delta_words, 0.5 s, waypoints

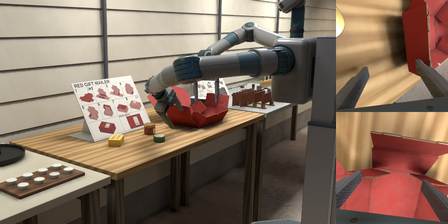R 228 426 2365, 4 100 -3, 81 -5 -58, 127. L 44 451 1995, 40 72 57, 42 -70 58, 100. Base. Camera 534, 0 21 98, 100 0 0

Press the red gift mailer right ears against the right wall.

R right 30 down 14 near 22 tipaway 1 tipleft 1 close 1 L left 1 down 1 away 2 tipaway 0 B500500500
